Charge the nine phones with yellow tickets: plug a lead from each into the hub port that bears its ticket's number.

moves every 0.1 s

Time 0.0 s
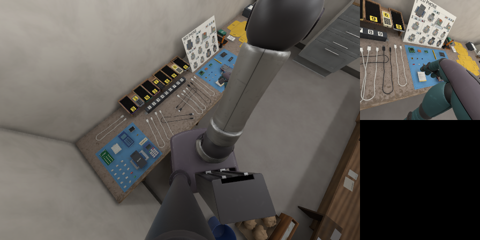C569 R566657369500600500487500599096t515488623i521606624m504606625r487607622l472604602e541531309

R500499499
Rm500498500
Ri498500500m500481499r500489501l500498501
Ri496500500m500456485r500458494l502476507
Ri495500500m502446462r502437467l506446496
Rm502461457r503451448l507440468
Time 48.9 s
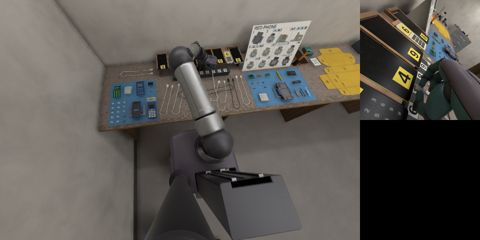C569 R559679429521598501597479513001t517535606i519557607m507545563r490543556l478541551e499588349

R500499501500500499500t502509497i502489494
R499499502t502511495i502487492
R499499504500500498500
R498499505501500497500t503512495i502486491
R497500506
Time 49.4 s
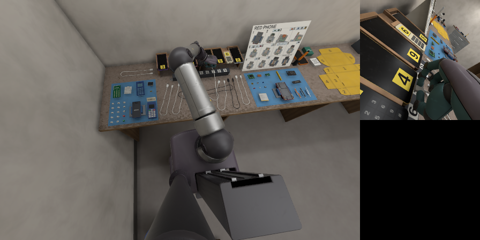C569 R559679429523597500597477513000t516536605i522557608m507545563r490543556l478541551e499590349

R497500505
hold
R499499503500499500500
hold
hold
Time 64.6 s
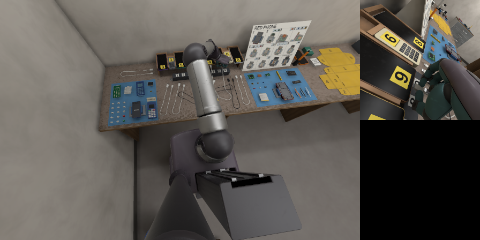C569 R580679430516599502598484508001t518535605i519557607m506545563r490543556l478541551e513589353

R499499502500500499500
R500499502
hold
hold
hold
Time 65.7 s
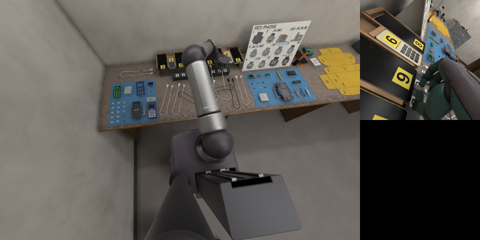C569 R579679431519598502598481507001t517535605i519557607m506545563r490543556l478541551e513591354

R498499506
hold
R498499505
hold
hold
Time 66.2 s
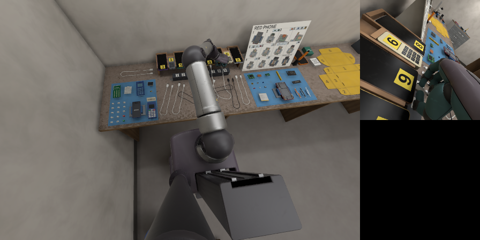C569 R579679432520598502598480507001t517536605i519557608m506545563r490543556l478541551e513592354

hold
R500500501t503509497i502489493
R501500499500500500500t501503499i501496498
R501500498t500499500i500501500
Rt500497500i500503500
R500499499t500495500i499505499
Rt500490501i499510499m500499505r500498504l500499502
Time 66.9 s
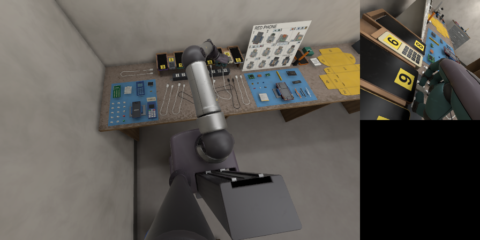C569 R579679432520598502598480507006t516532605i518561608m506545563r490543556l478541551e513592354

R501496498500500503500t501493502i499508500m500499506l500498505
R502494497499500506500t501497501i500504501m500500506r500498507l500499504
R504489493499500512500m500500506r500500504
R505485487498500516500i500499500m500499505r500500502l501500502
R507485470499500515500r500500502
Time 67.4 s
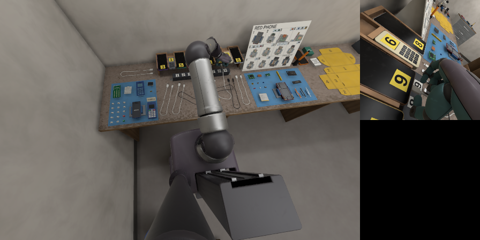C569 R580676430510599501599490507015t517526607i518568608m506544573r490541563l478540556e517585353

R506489455499503511500r500499503l500500502
R498494446500510506500m500500501r500500502l500500502
R488498447500519503500r500500502
R478504456500527501500
R474512466499530500500l501500501
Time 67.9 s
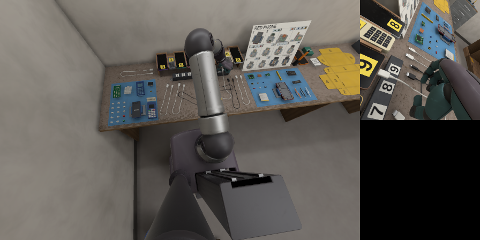C569 R577674412500600501600500491014t517526607i517568608m506543574r490540566l478540559e514572348

R477529478499525500500
R484544487499516500500
R488548493
R486541496
R483525496
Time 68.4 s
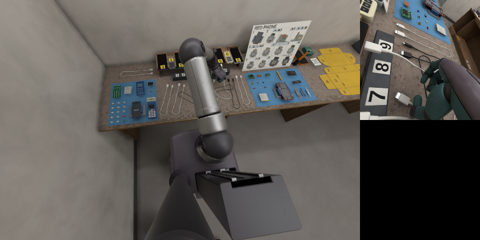C569 R570689406500600500595500468014t517526607i517568608m506543574r490540566l479540559e509583350

R482512497
R487503497
hold
hold
hold
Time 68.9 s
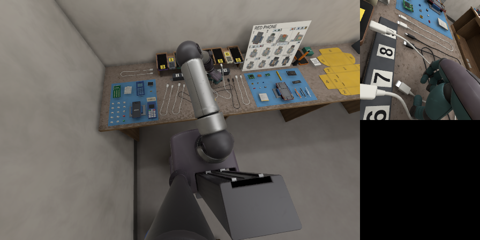C569 R565692405500600500595500468014t517526607i517568608m506543574r490540566l479540559e507584350

Rt500499500
hold
R501501503
R502503511
R502507514
R502511511
R504512505
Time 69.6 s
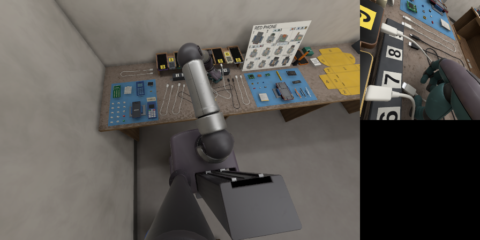C569 R565694409500600499595500468015t517526607i517568608m506543574r490540566l479540559e508588352

R507509500
R511506497
R513503495
R516503493t500500501
R517503493
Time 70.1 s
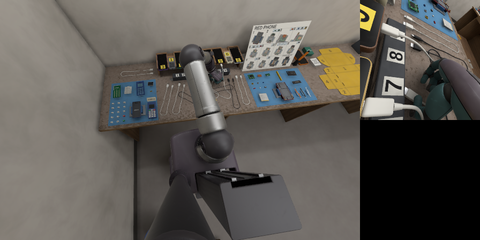C569 R569696409500600500595500469015t517526606i517568608m506543574r490540566l479540559e511589353

R517504492
R517504492t500500501
R514503493
R507498496e506497501
R503490498t500500501
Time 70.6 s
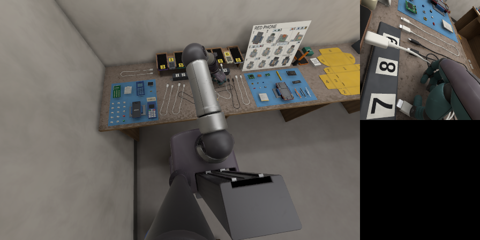C569 R574696407499600500595500468015t517526606i517568608m506543574r490540566l479540559e513589353

R500480499
R500477499
R500483499
R501491499
hold
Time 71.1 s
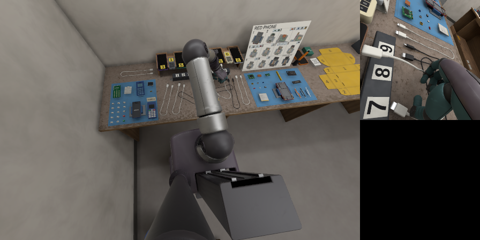C569 R574690407500600500595500468015t517526607i517568608m506543574r490540566l479540559e513584352

hold
hold
R490501501500495500500
R479503503500491500500
R473504505500488500500
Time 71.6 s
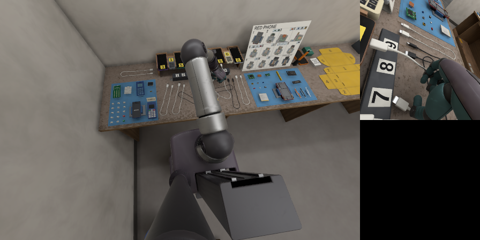C569 R571691408500600499597500474015t517526607i517568608m506543574r490540566l479540559e511583351

R476503504500490500500
R484502503501493500500
hold
hold
Rt500500499
